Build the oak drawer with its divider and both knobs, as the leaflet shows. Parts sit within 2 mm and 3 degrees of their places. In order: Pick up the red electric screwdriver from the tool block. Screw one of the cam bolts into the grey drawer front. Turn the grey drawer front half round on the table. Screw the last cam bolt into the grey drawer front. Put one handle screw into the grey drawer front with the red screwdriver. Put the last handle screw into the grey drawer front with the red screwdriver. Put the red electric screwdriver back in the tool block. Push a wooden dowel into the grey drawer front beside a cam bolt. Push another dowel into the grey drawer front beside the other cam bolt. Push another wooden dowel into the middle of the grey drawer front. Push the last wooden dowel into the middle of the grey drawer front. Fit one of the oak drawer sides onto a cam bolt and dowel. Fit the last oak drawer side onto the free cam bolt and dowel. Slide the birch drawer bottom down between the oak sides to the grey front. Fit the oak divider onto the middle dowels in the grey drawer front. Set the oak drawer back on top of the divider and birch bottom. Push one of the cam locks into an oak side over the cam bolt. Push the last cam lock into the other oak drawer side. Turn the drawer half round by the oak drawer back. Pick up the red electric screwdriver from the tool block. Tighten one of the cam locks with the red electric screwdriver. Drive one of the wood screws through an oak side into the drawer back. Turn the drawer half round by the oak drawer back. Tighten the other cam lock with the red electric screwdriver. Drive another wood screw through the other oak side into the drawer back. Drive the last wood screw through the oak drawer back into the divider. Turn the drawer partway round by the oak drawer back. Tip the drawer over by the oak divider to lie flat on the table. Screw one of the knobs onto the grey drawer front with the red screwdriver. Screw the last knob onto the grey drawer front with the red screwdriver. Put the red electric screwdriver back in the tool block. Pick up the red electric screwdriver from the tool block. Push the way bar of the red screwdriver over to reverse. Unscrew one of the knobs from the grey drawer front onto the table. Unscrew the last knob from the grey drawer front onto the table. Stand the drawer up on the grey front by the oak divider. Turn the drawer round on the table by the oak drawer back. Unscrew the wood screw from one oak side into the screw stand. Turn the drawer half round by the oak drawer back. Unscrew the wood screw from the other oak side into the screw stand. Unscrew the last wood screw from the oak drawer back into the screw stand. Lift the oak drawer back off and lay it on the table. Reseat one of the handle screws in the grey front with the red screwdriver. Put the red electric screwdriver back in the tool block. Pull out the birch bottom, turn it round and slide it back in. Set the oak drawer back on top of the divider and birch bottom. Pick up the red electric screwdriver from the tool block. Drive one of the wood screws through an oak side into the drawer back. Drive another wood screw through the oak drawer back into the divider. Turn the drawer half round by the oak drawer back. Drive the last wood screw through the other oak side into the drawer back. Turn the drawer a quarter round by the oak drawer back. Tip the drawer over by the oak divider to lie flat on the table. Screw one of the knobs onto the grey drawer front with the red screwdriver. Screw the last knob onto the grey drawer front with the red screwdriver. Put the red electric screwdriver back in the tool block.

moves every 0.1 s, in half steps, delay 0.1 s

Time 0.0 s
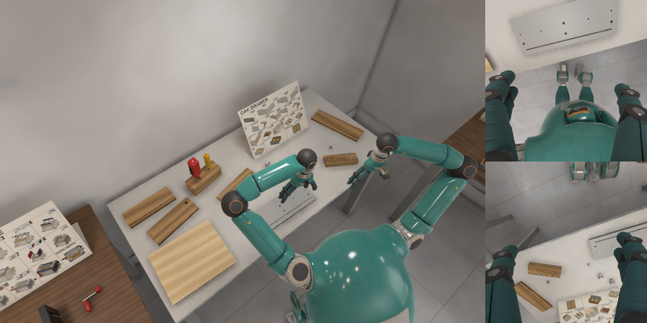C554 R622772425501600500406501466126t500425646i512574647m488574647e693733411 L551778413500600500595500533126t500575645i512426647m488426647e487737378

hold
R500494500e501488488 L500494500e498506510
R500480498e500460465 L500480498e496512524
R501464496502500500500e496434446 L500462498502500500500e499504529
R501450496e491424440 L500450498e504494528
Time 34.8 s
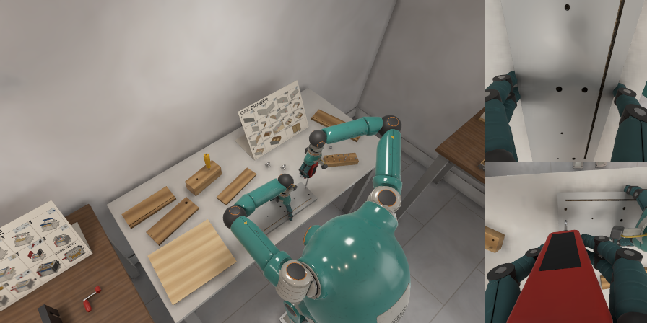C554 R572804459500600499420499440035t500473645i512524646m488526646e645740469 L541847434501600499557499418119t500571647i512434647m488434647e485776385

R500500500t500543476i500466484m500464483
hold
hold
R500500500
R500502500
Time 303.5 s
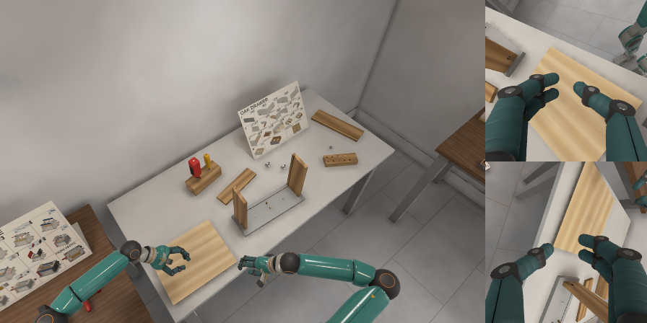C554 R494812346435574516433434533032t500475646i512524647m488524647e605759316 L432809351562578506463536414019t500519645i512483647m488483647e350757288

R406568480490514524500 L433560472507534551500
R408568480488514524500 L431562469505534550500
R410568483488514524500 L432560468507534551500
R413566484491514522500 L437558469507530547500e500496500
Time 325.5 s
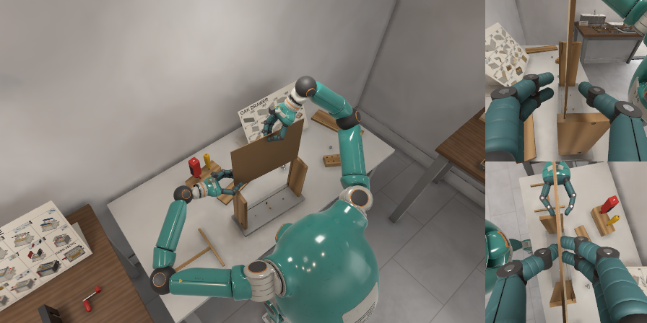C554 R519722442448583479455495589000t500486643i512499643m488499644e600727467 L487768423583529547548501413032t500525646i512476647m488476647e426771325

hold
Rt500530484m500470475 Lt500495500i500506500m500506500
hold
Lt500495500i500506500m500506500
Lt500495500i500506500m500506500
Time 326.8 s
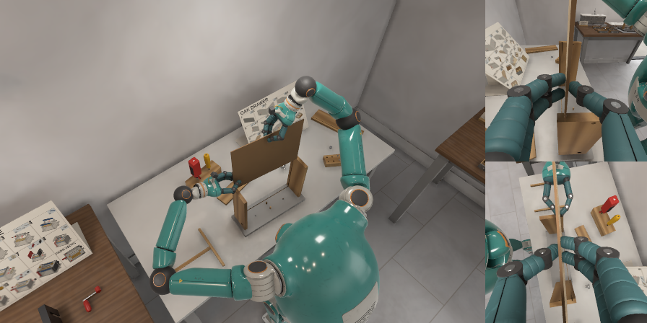C554 R519722442448583479455495589000t500485643i512499643m488499644e599727467 L487768423583529547548501413002t500511646i512492647m488492647e426771325

Lt500483491i500513493m500513493
Lt500469479i500525485m500525485
Lt500461468i500533478m500533478
Li500532479m500532479
hold
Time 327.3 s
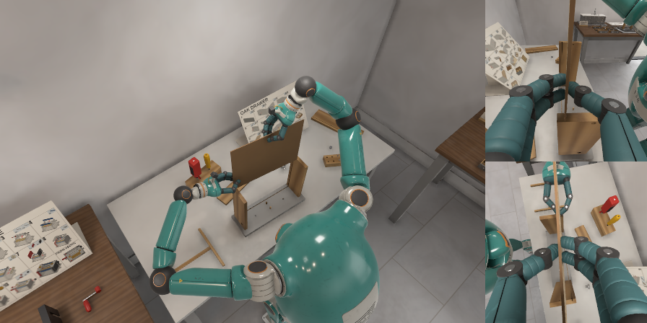C554 R518722442448583478455495589000t500485643i512499643m488499643e599727467 L487768423583529547548501413000t500507644i512494646m488494646e426771325

Lt500463470i500532478
hold
L500500500500502498500
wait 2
R499492496502498499500 L501498496502500499500
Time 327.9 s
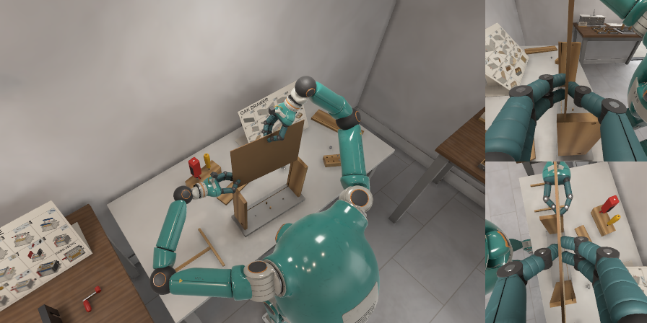C554 R518722442448583478455495589000t500485643i512499643m488498643e599727467 L487768423584529546548501412000t500507644i512494646m488494646e426772325

R496488491505498497500 L503496495505498497500
R494486488505498495500 L504494493505498497500e502516492
R494486490503498495500 L504494493503498497500e501522494
R497490495
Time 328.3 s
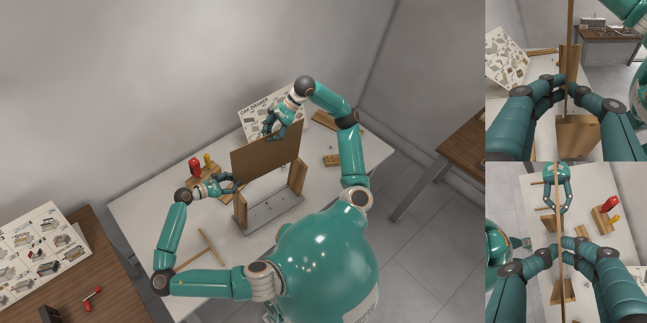C554 R518720441450584480454494589000t500485643i512499643m488498643e597725466 L488767422584526548549502413000t500507644i512494646m488494646e426773323

L500500500500500498500
hold
R500500500
hold
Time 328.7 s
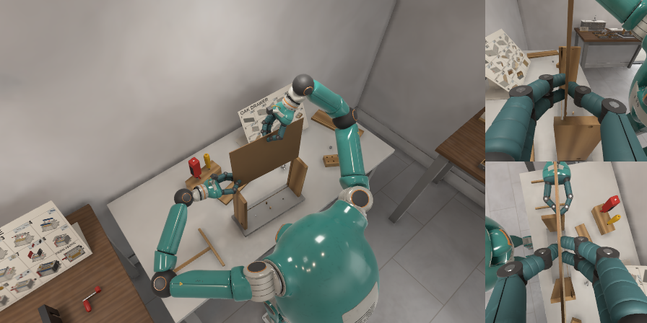C554 R517719440452585480454494588000t500485643i512499643m488498643e595724466 L488767422584525549550502413000t500507644i512494646m488494646e426775323

hold
R502500500 L500502500
R504504501 L502504500
R504506501 L504508501
R504506501 L506508501
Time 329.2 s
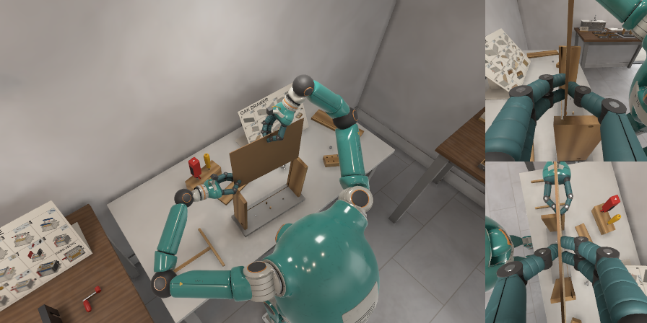C554 R518720440452585480454494588000t500485643i512499643m488498643e596724466 L488767422584525549550502413000t500507644i512494646m488494646e426775323

R504508501 L506510501
R506508501 L504510499
R498498500 L500500500
hold
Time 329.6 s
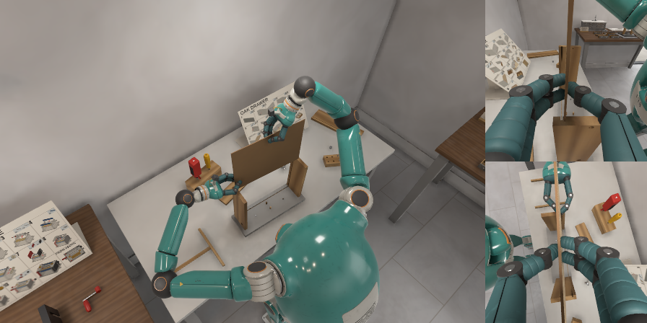C554 R519721440451585480454494588000t500485643i512499643m488498643e597725466 L489768422584524549550502413000t500507644i512494646m488494646e426776323

L498500500
L500500498
hold
hold
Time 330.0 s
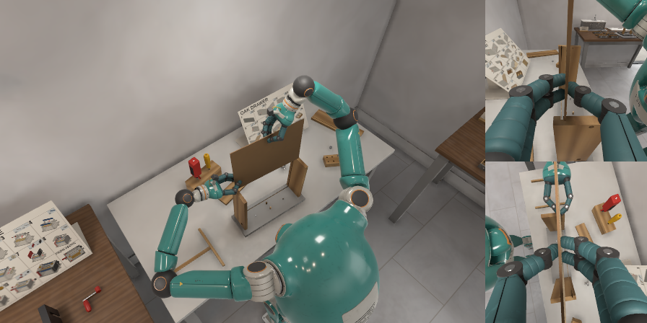C554 R518721440452585480454495588000t500485643i512499643m488498643e596725466 L488768422584525549550502413000t500507644i512494646m488494646e426776323

R499496504 L500498502
R500494508 L501496506
R502494509 L502494511
R502494509 L502494511
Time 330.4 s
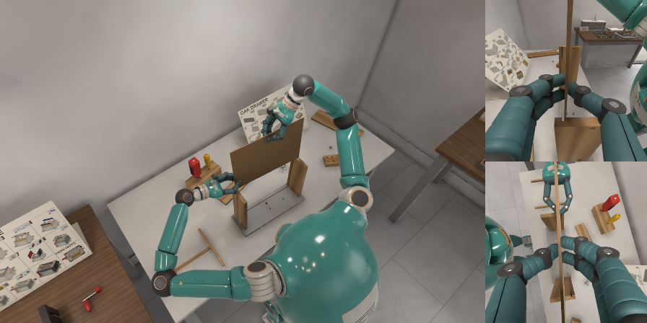C554 R518720441452585480454495588000t500485643i512499643m488498643e596724466 L489768423584525549550502413000t500507644i512494646m488494646e426776324

hold
R500498502
hold
hold
R504502501501498502500 L500500498500500502500
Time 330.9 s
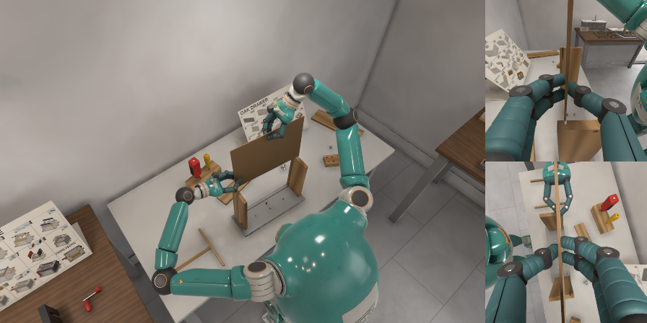C554 R518720442452585480454494588000t500485643i512499643m488498643e596724466 L489767424584525549550502413000t500507644i512494646m488494646e426775326

R506504501 L503500497t500463471i500533477m500533478
R506502501500498502500 L502500499500498502500
hold
R500500500500500500500
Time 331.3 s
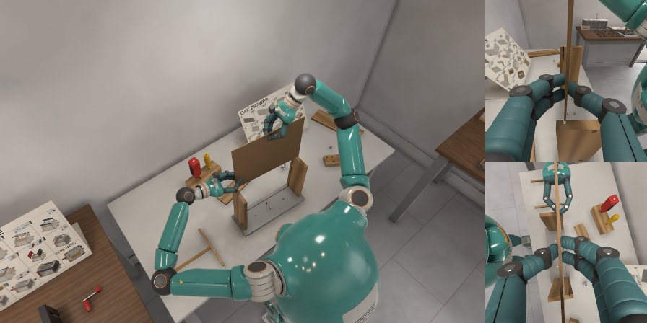C554 R519720442451585480453494588000t500485643i512499643m488498643e597725467 L489767424583526549550502414000t500507644i512494646m488494646e426775325

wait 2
R500502500 L500502498
R500506498 L500506498
R500508498 L500510500500502500500
R500510500 L500510500
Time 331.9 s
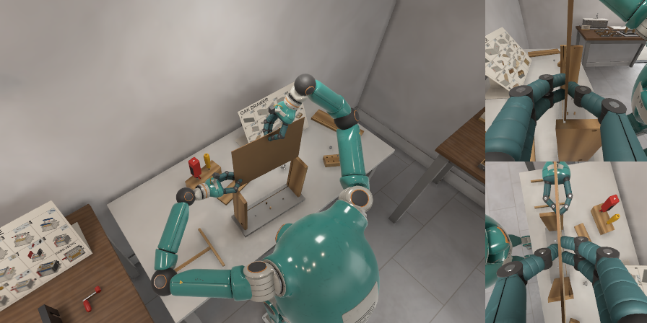C554 R519721442451585479453494588000t500485643i512499643m488498643e598726467 L489767424583526549551502414000t500507644i512494646m488494646e426775324

R500510502 L500512500
R500510500 L500512500
R500510498 L500512500
R500510500t500531482i500472477m500471476 L500510498
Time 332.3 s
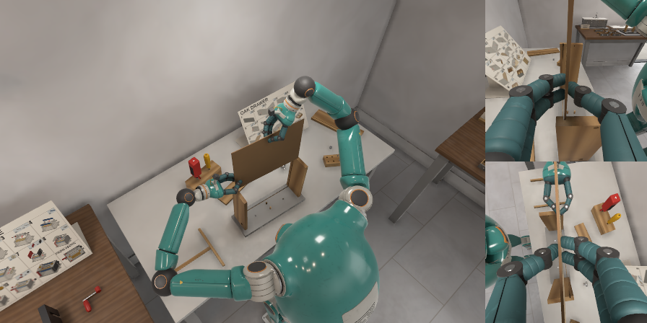C554 R519723442451585479453494588000t500485643i512499643m488498643e598727467 L489770424583526549550502414000t500507644i512494646m488494646e426776325

R500510500 L500510498
R500512500 L500512500
R501498502 L500498500
hold
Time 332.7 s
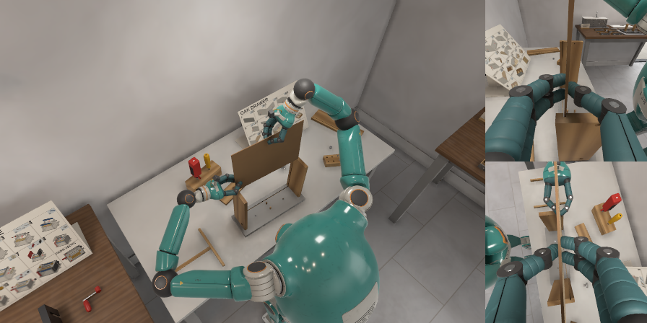C554 R519725442450584479453494588000t500485643i512499643m488498643e599728468 L489772424583526549550503414000t500507644i512494646m488494646e427778324

hold
hold
hold
hold
Rt500521490i500480487m500480486
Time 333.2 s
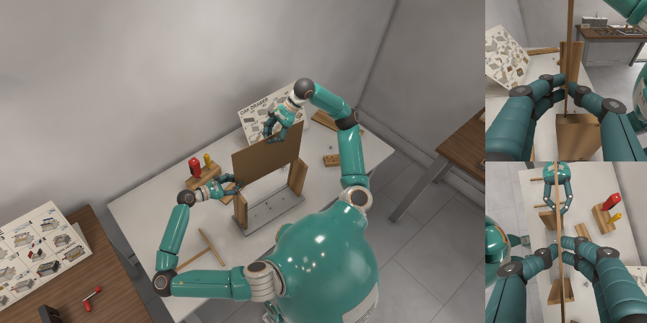C554 R519725442451585479453494588000t500485643i512499643m488498643e599728468 L489771424583526549550502414000t500507644i512494646m488494646e427777324

Rt500505498i500495497m500495497
Rt500499500i500501500m500501500
Rt500498500i500502500m500502500
Rt500497500i500503500m500503500
Rt500495500i500507500m500507500
Rt500490501i500516502m500517502
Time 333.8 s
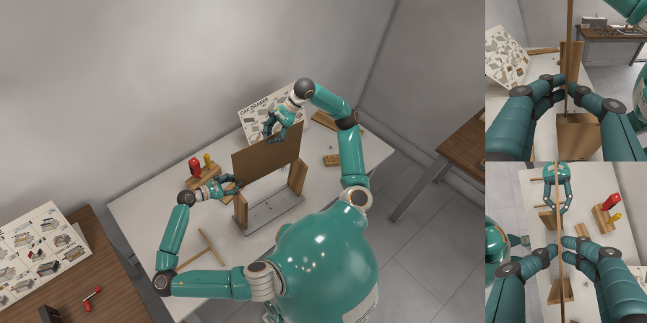C554 R519725442451585480453494588002t500482643i512502643m488501644e599728468 L489771424583526549550502414000t500507644i512494646m488495646e427777324

Ri500516503m500517503
Rt500496501i500512502m500513502
Rt500502501i500507501m500507501
Rt500505501i500504501
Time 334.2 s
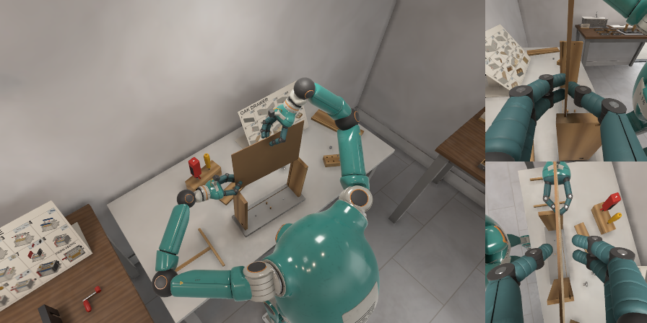C554 R519725442451585480453494588027t500473644i512517646m488517646e599728468 L489771424583526549550502414000t500507644i512494646m488495646e427777324

hold
hold
hold
Lt500464472
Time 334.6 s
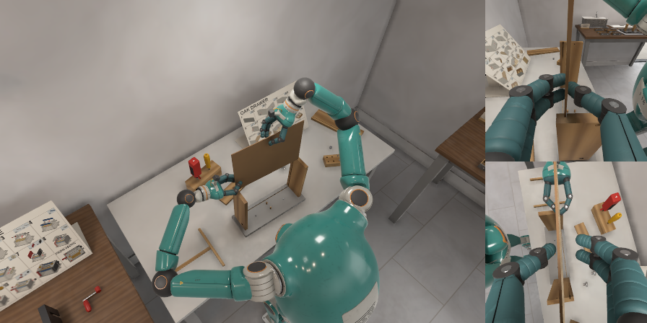C554 R519725442451585480453494588025t500478645i512521647m488520646e599728468 L489771424583526549550502414000t500507644i512494646m488495646e427777324

R502498500498500501500
R509492504495500505500
R520480511492500508500t500498500i500502500m500503500
R532466520487498513500
R547458527481498520500t500498500m500502500
